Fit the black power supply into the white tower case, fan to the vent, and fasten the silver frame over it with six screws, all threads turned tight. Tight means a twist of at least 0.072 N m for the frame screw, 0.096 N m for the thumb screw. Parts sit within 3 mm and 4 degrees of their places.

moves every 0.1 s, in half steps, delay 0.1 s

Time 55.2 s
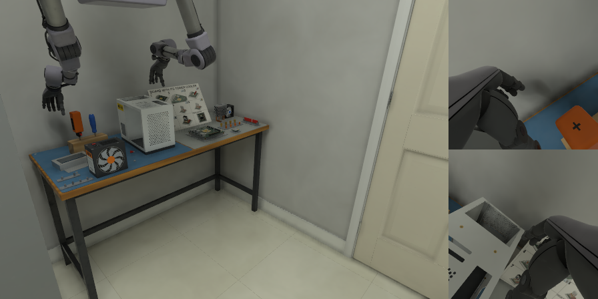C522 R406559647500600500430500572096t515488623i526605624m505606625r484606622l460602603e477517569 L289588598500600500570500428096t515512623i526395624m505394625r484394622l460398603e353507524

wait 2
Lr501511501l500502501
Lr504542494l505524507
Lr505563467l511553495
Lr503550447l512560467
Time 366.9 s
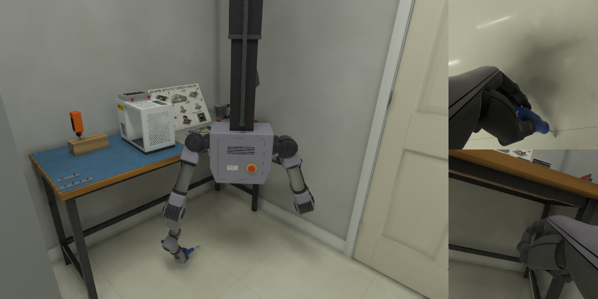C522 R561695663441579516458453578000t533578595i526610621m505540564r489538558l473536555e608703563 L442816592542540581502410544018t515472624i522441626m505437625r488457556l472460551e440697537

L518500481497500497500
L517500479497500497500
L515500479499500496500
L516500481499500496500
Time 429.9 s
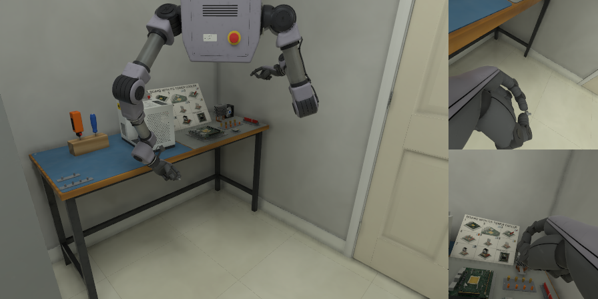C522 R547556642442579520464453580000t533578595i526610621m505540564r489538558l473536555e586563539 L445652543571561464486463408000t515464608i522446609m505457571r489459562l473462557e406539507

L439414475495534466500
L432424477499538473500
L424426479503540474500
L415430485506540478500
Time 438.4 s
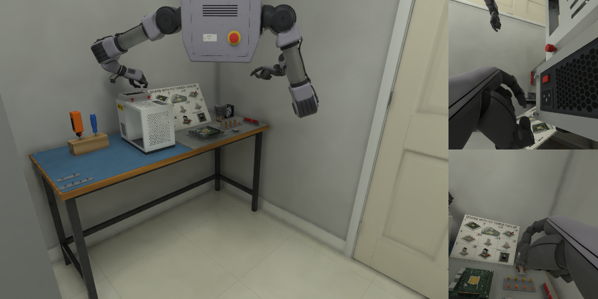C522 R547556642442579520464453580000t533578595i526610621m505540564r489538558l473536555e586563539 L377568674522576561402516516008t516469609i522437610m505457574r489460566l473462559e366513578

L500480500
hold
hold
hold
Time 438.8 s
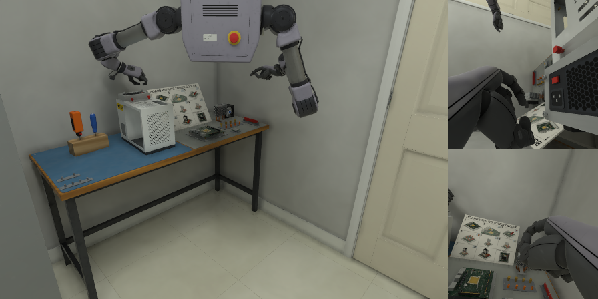C522 R547556642442579520464453580000t533578595i526610621m505540564r489538558l473536555e586563539 L377566674522576561403516516008t516469609i522437610m505457574r489460566l473462559e365511578

Lt499501501i500499502m500500501
Lt499507508i501491510m500499512
Lt499522515i502475516m500485535
Lt500532514i503465511m500463546
Lt500534506i503471503m500443536
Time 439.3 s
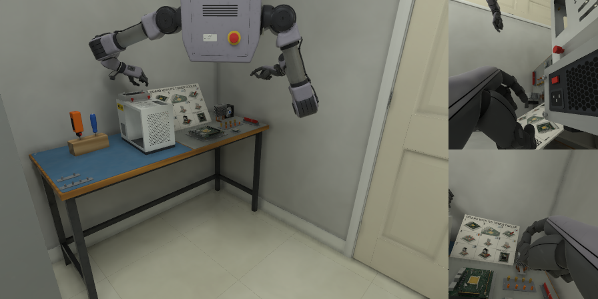C522 R547556642442579520464453580000t533578595i526610621m505540564r489538558l473536555e586563539 L377566674522576561403516516048t515490624i524411626m505443610r489460566l473462559e365511578

Li501486499m500454516
Li501493499m500472502
hold
hold
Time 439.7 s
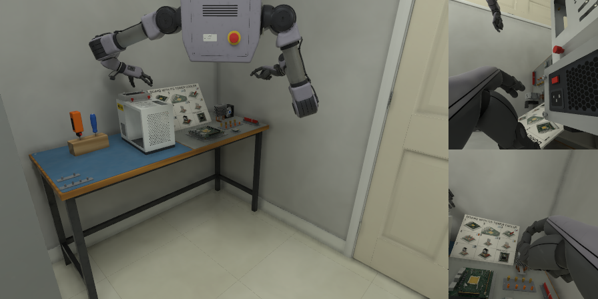C522 R547556642442579520464453580000t533578595i526610621m505540564r489538558l473536555e586563539 L377566674522576561403516516096t515512623i526396625m505394625r489460566l473462559e365511578

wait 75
L500498500
R500494500e498494501 L500492500e500492500
R500484500e498484501 L500484500e500482500
R500472500e498472501 L500472500e500472500
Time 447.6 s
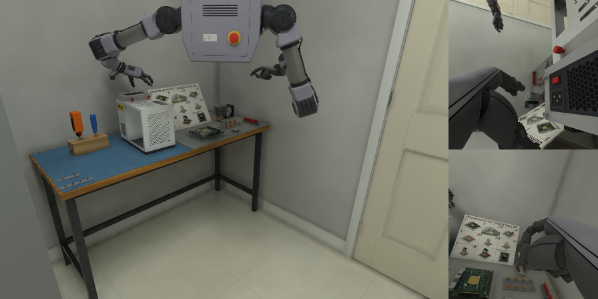C522 R547554642442579520464453581000t533578595i526610621m505540564r489538558l473536555e586562539 L377565674522576561403516516096t515512623i526396625m505394625r489460566l473462559e365509578

R500462500e500462500 L500462500e500462500
R500452500e502456501 L500454500e498454499
R500444500e505454505 L500446500e496446499
R500450500e503456503 L500450500e498450499
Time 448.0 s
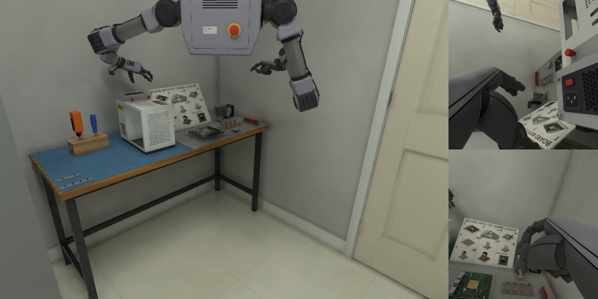C522 R547545642442579520464453581000t533578595i526610621m505540564r489538558l473536555e586553540 L377555674522576561403516516096t515512623i526396625m505394625r489460566l473462559e365500577

R500458500e500458500 L500456500e500456500
R500458500e498458501 L500458500e500458500
R500458500e500458500 L500458500e500458500
R500458500e498458501 L500458500e500458500
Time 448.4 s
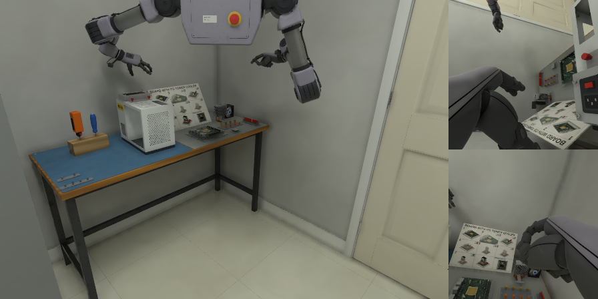C522 R547536642442579520464453581000t533578595i526610621m505540564r489538558l473536555e586545540 L377546674522576561403516516096t515512623i526396625m505394625r489460566l473462559e364491577

R500458500e500456500 L500458500e500458500
R500456500e500456500 L500456500e500456500
R500458500e500456500 L500458500e500458500
R500456500e500456500 L500456500e500456500
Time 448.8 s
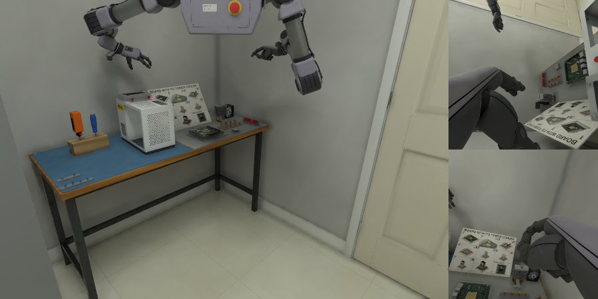C522 R547528642442579520464453580000t533578595i526610621m505540564r489538558l473536555e586536540 L377538674522576561403516516096t515512623i526396625m505394625r489460566l473462559e364482577

R500458500e498456499 L500458500e500458500
R500454500e500456500 L500456500e500456500
R500456500e500456500 L500456500e500456500
R500458500e500458500 L500458500e500456500
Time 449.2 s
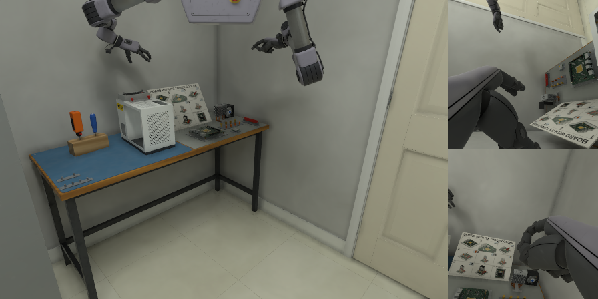C522 R547518642442579520464453580000t533578595i526610621m505540564r489538558l473536555e586526540 L377529674522576561403516516096t515512623i526396625m505394625r489460566l473462559e364473577

R500460500e498458499 L500458500e500458500
R500460500e498458499 L500460500e500460500
R500454500e500456500 L500454500e500456500
R500454500e500456500 L500456500e500456500
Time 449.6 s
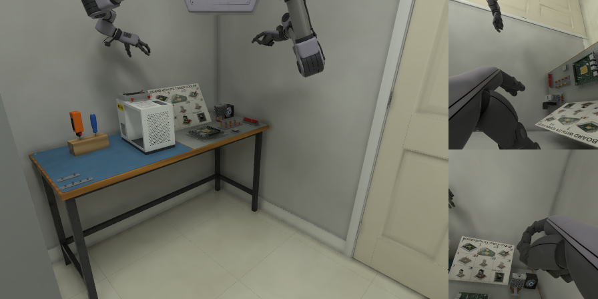C522 R547510642442579520464453580000t533578595i526610621m505540564r489538558l473536555e586518540 L377520674522576561403516516096t515512623i526396625m505394625r489460566l473462559e365464577

R500458500e500456500 L500458500e500458500
R500468500e495458497 L500468500e502466501
R500476500e495466495 L500476500e504476501
R500488500e497480497 L500488500
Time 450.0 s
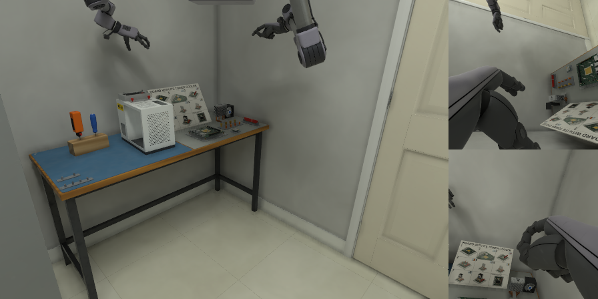C522 R547502642442579520464453580000t533578595i526610621m505540564r489538558l473536555e586509539 L377512674522576561403516516096t515512623i526396625m505394625r489460566l473462559e365456578

hold
hold
R500498500
hold
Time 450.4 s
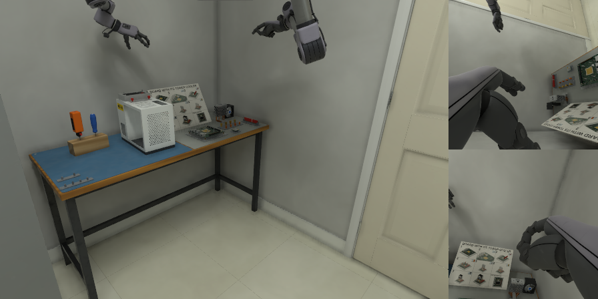C522 R547501642442579520464453580000t533578595i526610621m505540564r489538558l473536555e586508539 L377512674522576561403516516096t515512623i526396625m505394625r489460566l473462559e365456578

hold
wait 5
B498501498
B490506491
B477514481
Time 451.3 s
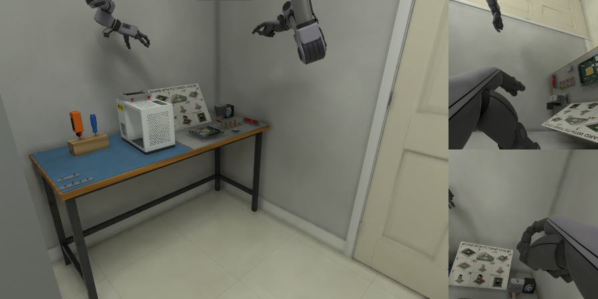C522 R547501639443579521465453581000t533578595i526610621m505540564r489538558l473536555e585508537 L377511674523576561403516518096t515512623i526396625m505394625r489460566l473462559e365456578

B464523471
B455529464
B449533458
B448534457
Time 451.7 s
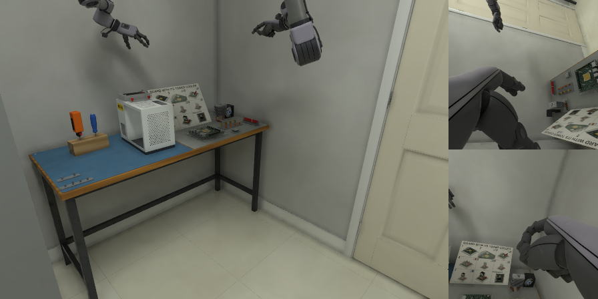C522 R543501619445579526473453584000t533578595i526610621m505540564r489538558l473536555e571508513 L377512670529576558405516526096t515512623i526396625m505394625r489460566l473462559e355456575

B451531459
B457528464
B467521472
L501498502 B479513483
